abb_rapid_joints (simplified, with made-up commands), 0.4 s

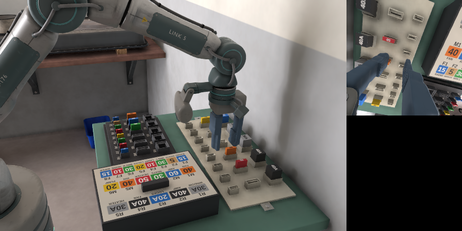R joints -4 35 81 0 65 -96, 648 48 880, -1 0 -100, -98 -18 1, 38. Torso joints 20. Base. Camera 450 -644 1336, 10 88 -46, 99 -11 0
MoveAbsJ [-4.3,34.7,80.8,0.3,64.8,-96.4], v10, fine, tool0;
g_MoveTo 37.9;
Set_torso [20.0];
Set_base [0.0,0.0,0.0];

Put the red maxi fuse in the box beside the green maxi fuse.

MoveAbsJ [-1.2,41.2,71.5,0.0,67.2,-99.4], v150, fine, tool0;
